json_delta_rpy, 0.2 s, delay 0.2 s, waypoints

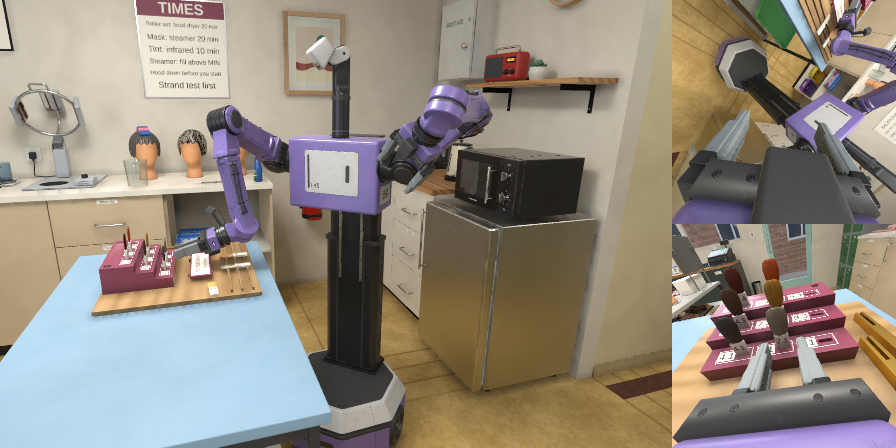R 502 -340 71, 63 -72 -28, -75 -66 0, 37. L 450 325 356, -39 -58 -72, -19 -71 68, 94. Base. Camera 1437 611 516, -88 -40 -27, -41 91 1

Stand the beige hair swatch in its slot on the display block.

{"right": {"position": {"x": -35.5, "y": 26.5, "z": -2.9}, "rotation": {"roll": 26.5, "pitch": 21.1, "yaw": 3.4}}, "left": {"position": {"x": -0.2, "y": -0.9, "z": 0.5}, "rotation": {"roll": 0.6, "pitch": 0.0, "yaw": 0.0}}}
